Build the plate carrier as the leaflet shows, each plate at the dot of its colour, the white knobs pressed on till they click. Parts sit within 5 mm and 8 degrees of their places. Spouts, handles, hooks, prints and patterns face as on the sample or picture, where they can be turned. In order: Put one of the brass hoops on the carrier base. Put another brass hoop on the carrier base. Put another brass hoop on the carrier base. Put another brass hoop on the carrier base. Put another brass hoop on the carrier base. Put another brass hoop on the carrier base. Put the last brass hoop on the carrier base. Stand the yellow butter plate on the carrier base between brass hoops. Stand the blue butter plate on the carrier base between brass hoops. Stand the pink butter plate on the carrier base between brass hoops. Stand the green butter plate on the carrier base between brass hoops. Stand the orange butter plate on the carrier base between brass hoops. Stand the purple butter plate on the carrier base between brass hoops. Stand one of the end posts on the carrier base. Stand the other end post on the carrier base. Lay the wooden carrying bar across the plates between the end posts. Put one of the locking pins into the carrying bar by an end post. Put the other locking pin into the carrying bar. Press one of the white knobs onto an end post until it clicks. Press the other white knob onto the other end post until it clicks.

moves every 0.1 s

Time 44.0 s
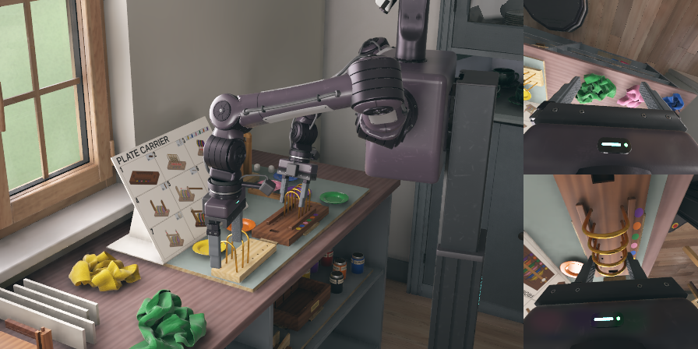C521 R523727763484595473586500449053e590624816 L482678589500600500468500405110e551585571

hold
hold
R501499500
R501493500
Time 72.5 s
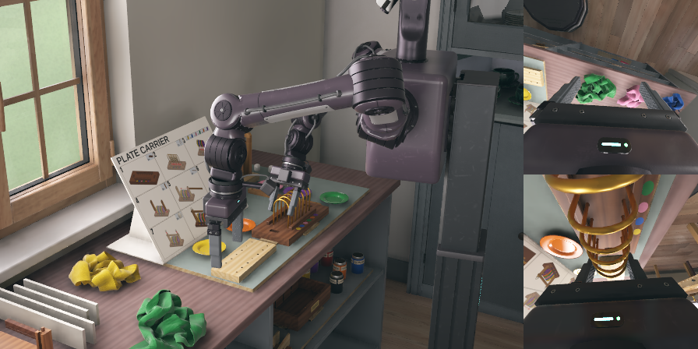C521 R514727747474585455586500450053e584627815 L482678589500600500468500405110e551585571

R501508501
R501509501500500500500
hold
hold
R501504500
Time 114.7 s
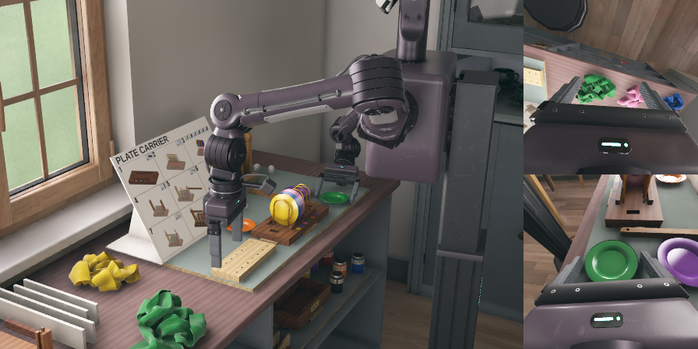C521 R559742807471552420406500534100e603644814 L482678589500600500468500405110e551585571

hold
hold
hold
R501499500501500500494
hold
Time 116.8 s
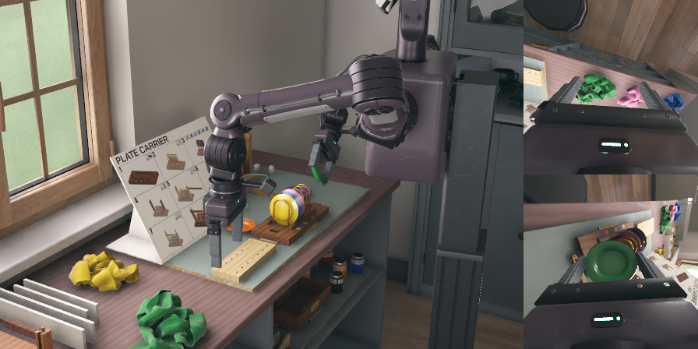C521 R543712788470568432462427443093e625622813 L482678589500600500468500405110e551585571

R488477483514477524500
R487477482514476523500
R487480483515476522500
R487483483515475522500
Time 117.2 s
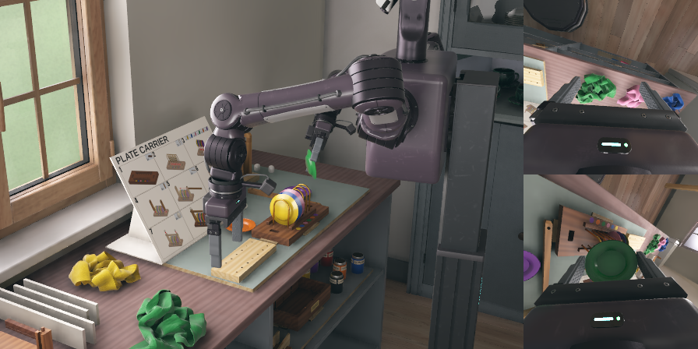C521 R537702781470573438512438422093e627619813 L482678589500600500468500405110e551585571

R487487483515475522500
R487491483515475521500
R487495483515474520500
R488499483514474520500
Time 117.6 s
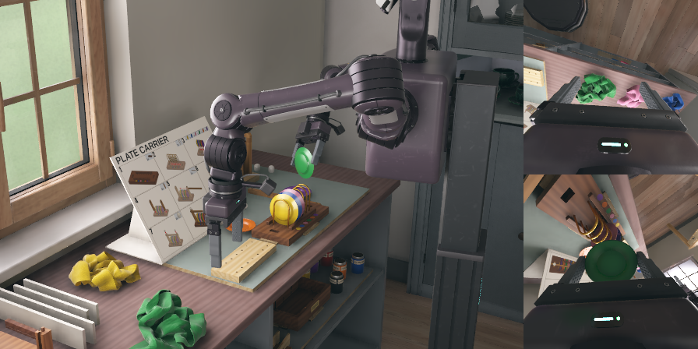C521 R531699773470577444559468426093e624621813 L482678589500600500468500405110e551585571

R488502484514475519500
R489504485513477517500
R491506488511481513500
R495509491507487508500
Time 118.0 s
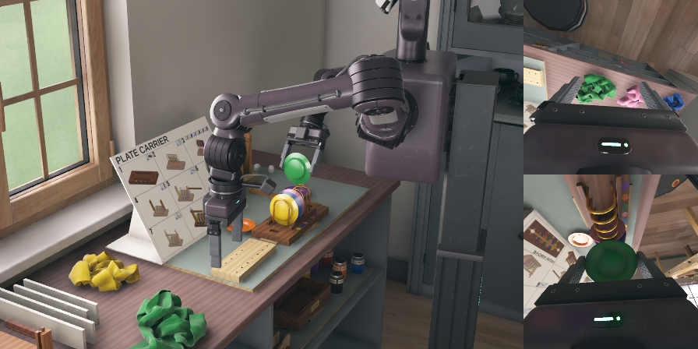C521 R526702767470580448584497446093e619625815 L482678589500600500468500405110e551585571

R498509495504493504500
R500508499
R501504500500500501500
hold
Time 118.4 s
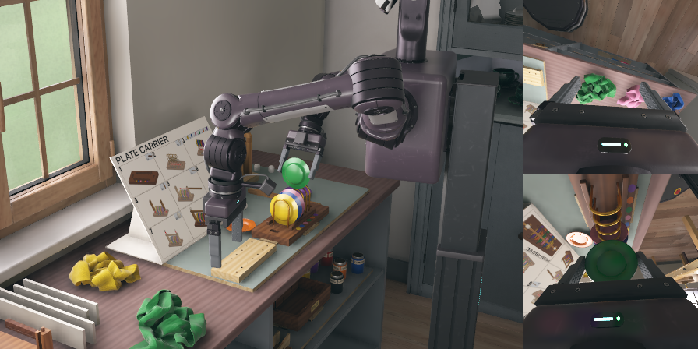C521 R525705767470581449586500449093e617627815 L482678589500600500468500405110e551585571

hold
hold
R501500500
R501502500
R501506500
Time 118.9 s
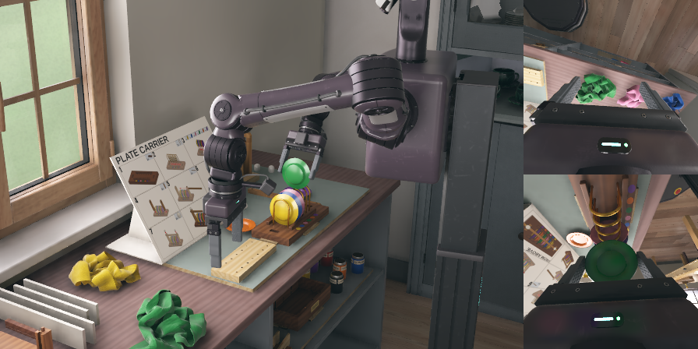C521 R525705767470581449586500449093e617627815 L482678589500600500468500405110e551585571

R501509501
R501512502
R502515501
R501521499
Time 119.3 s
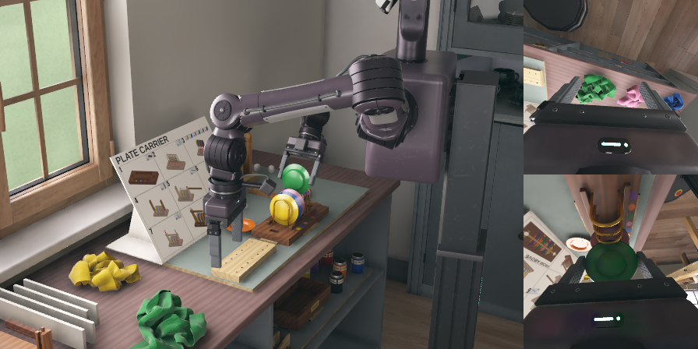C521 R525711767470581449586500449093e616628815 L482678589500600500468500405110e551585571

R500525499
R500527499
R500526498
R500521498499500501500
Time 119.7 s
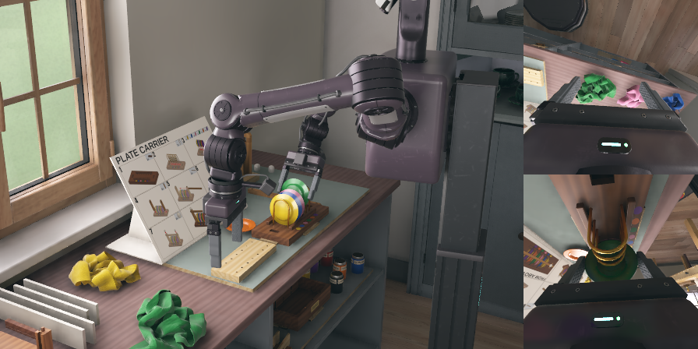C521 R525723766470581449586500449093e612633815 L482678589500600500468500405110e551585571

R501515498498500501500
R501510499
R501508499499500501500
hold
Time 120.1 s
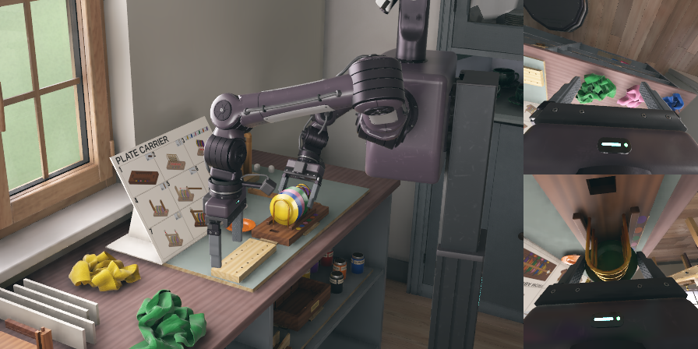C521 R524728766469579447586500449093e611635815 L482678589500600500468500405110e551585571

hold
hold
hold
R501502499501500500517
hold
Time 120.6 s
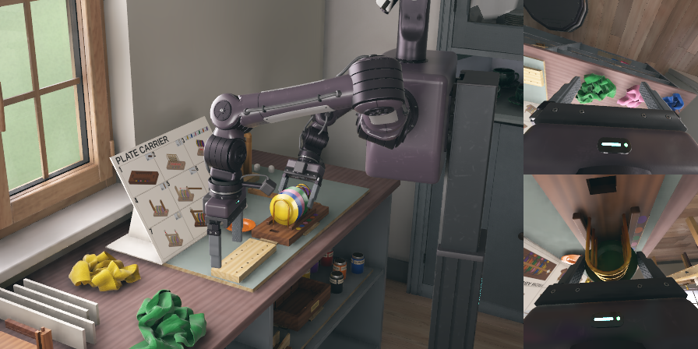C521 R525728766468579447586500449093e611635815 L482678589500600500468500405110e551585571

hold
hold
R500500500500500500500
hold
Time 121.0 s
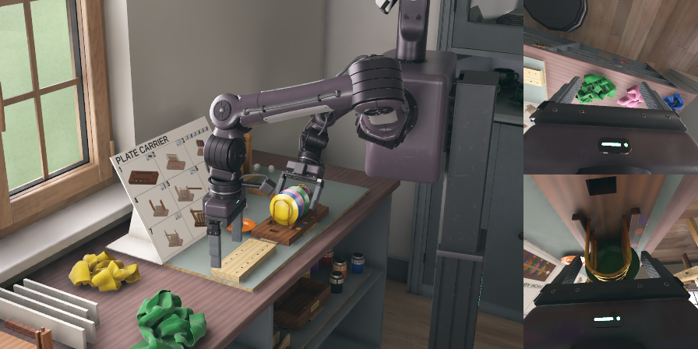C521 R524729766469579447586500449110e611636815 L482678589500600500468500405110e551585571

R502497501
R503493503
R504487505
R503478506502499501500
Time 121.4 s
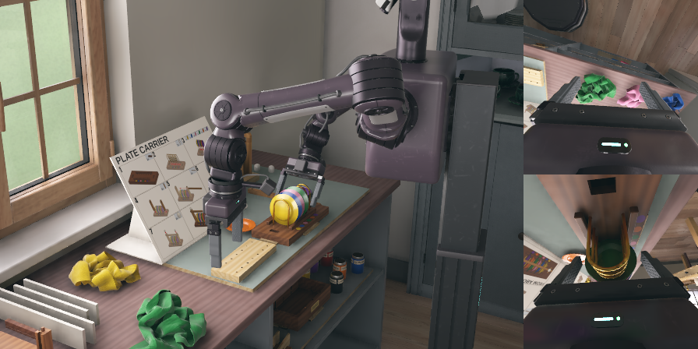C521 R525726767469579447586500449110e612634815 L482678589500600500468500405110e551585571

R500470505505498502500
R492465501510495504500
R485464497515492505500
R478469493522489507500
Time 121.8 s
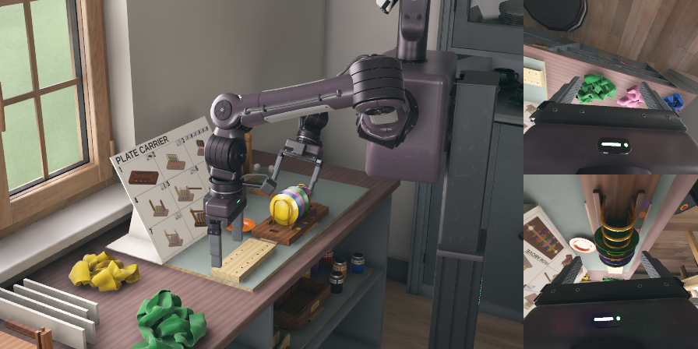C521 R522711768468584457589512457110e613630816 L482678589500600500468500405110e551585571

R472476491527486508500
R468483490530483506500e441514498
R467490490532483504500e429514492
R467498490532482502500e424507485
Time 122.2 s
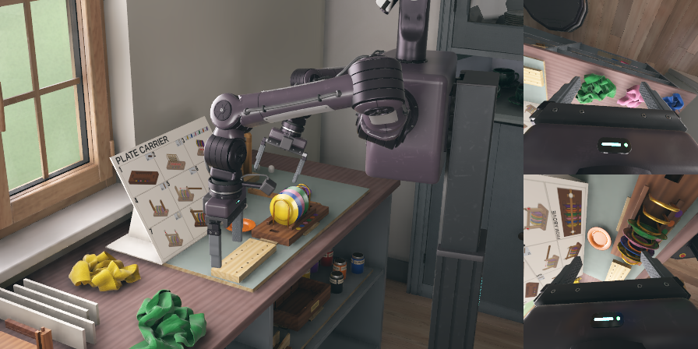C521 R508703764466593490594533490110e590636815 L482678589500600500468500405110e551585571

R469506489531482500500e421491476
R470515490531483498500e421481467
R472524491530484496500e424479455
R475533492527486494500e432482447
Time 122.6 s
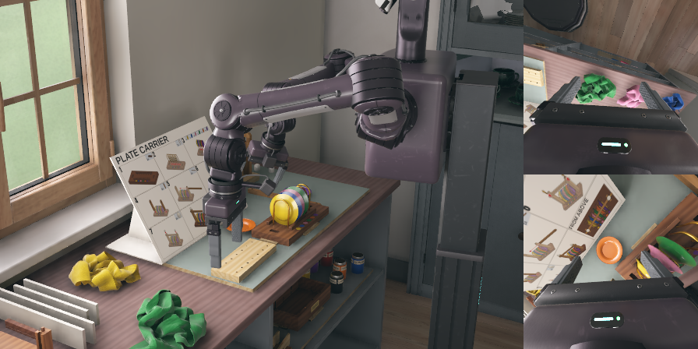C521 R494710759468591524592525530110e557630801 L482678589500600500468500405110e551585571

R477539494524488493500e442489442
R482542496519491494500e456499444
R488542497514493496500e471512452
R494537498508496497500e484518467
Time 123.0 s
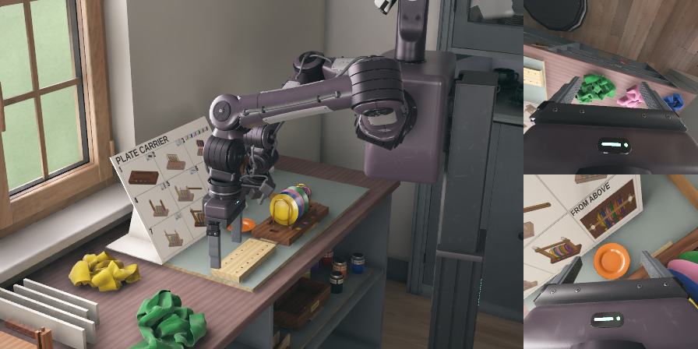C521 R484727757470583547587504548110e536629778 L482678589500600500468500405110e551585571

R498529499504498498500
R500516500502499499500
hold
hold
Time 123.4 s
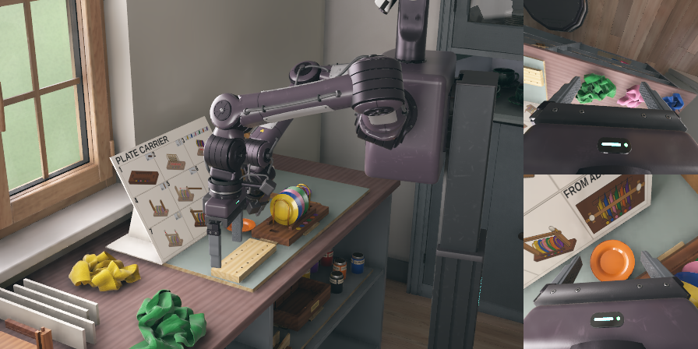C521 R483735757471582550586500550110e534633772 L482678589500600500468500405110e551585571

hold
R502500500
hold
R502500501
R503500501
hold
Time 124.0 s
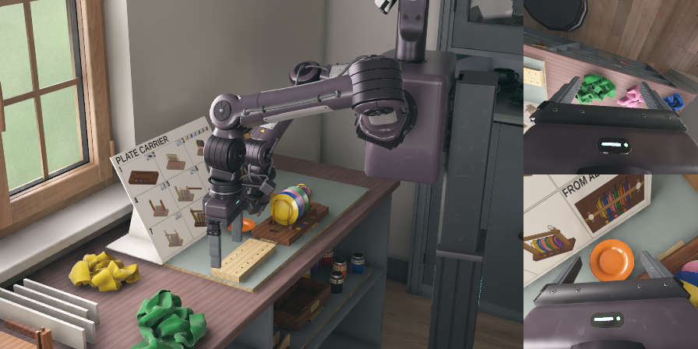C521 R484735757471582550586500550110e534633772 L482678589500600500468500405110e551585571

hold
R501500501
hold
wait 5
R501505501
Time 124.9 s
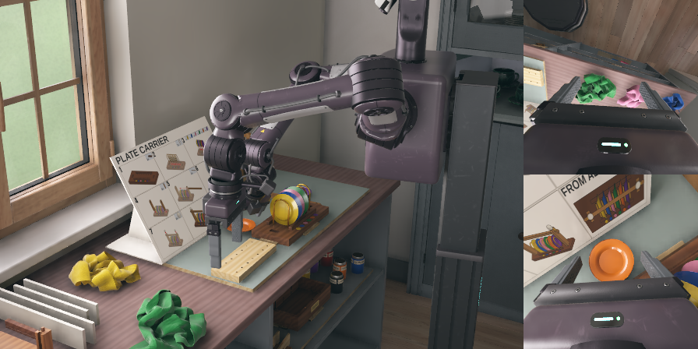C521 R484736757471582550586500550110e534633772 L482678589500600500468500405110e551585571

R501512501
R501515501
R501513501
R501508500
